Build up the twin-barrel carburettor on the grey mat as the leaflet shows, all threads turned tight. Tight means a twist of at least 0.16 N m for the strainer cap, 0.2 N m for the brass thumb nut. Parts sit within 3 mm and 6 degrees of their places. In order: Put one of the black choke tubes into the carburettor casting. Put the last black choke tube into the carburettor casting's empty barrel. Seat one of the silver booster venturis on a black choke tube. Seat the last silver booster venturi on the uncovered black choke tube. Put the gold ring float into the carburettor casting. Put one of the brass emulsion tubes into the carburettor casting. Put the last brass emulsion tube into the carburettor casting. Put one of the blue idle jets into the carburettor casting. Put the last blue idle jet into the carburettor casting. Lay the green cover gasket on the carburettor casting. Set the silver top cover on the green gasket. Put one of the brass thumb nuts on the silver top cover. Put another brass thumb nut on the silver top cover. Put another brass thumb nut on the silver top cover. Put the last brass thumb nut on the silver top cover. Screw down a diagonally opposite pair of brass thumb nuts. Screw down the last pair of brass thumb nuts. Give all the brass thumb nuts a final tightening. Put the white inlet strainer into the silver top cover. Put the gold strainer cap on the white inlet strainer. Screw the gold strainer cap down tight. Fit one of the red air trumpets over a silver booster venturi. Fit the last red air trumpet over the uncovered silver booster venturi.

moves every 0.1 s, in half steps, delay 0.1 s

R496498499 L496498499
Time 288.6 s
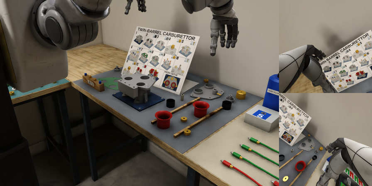C527 R566555445500600500564500577104t509490633i525612635m507613635r489613631e514463354 L493538557500600500437500423103t509510633i525388635m506387635r489387631e400524566

Li499500500m500502500
Li497500500m499521498r499511501
Li494500500m499547484r499545493
Li493500500m500557458r500563468
Lm501540454r501552444
Lm501516468r502523451
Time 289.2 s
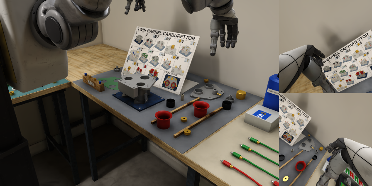C527 R566555445500600500564500577104t509490633i525612635m507613635r489613631e514463355 L493538557500600500437500423081t509510633i519388634m505437616r487434621e400524566

hold
Lm500501493r500500492
Lt500498501i499501500
L503504490t501494501i500504501e507496498
L510514475500502500500t502491501i500507501e507486498
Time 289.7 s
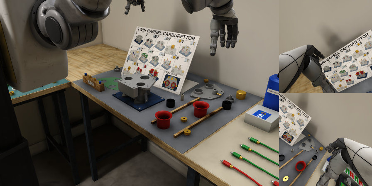C527 R566555445500600500564500577104t509490633i525612635m507613635r489613631e514463355 L493538557500600500437500423072t509510633i517390635m506453581r489457572e400524566

L518532453t502490500i500507499e518492493
L529552436500504500500i500504499
L535566426i500503498
L535570426498504499500t501498499i500504499
L533570425500506497500t501495500i500508500
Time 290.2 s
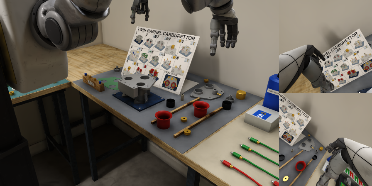C527 R566555445500600500564500577104t509490633i525612635m507613635r489613631e514463355 L500549544499600500435500424054t511498634i517402636m506453580r489457572e407526563

L533570425501506498500t502491500i500509500
L533570425500504500500t502490500i500510500
L535570426498504499500t502489500i500504500
L535570426498506499500t501496500i500504500e546536460
L532572426t500498500e542536459
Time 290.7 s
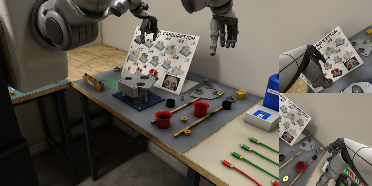C527 R566555445500600500564500577104t509490633i525612635m507613635r489613631e514463355 L510569524500600500432500427036t513486634i517414636m506453580r489457572e420539554

L532570426501504498500t500499500e544538453
L534570427501506498500e544540450
L534572427498506499500t500498500i500505500e540540448
L532572429498504499500t501488499i501514498m500500497r500499497e536540447
L532572429500504497500t500501500i499500500m501500500r501500500e537536443
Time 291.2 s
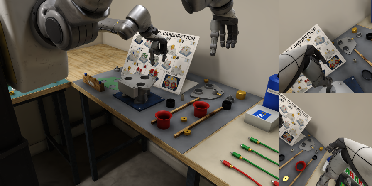C527 R566555445500600500564500577104t509490633i525612635m507613635r489613631e514463355 L520589504499600500428500430031t513483634i517417636m506453580r489457572e432549541

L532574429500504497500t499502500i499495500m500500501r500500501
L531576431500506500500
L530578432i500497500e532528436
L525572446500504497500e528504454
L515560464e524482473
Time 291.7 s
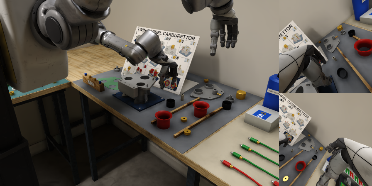C527 R566555445500600500564500577104t509490633i525612635m507613635r489613631e514463355 L529610485499600500426499433031t513482634i516417635m506453580r489457572e441558524

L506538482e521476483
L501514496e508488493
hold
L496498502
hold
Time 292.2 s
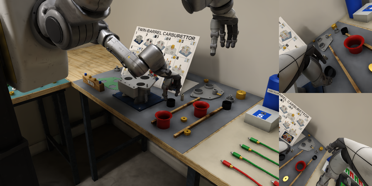C527 R566555445500600500564500577104t509490633i525612635m507613635r489613631e515463355 L532619480500600500425500434031t513482634i516417635m506453580r489457572e445554520

L497498500500502500500
hold
L499490507500496500500e506488499
L502478520500488500500e513464503
L511478539500478500500e517452501
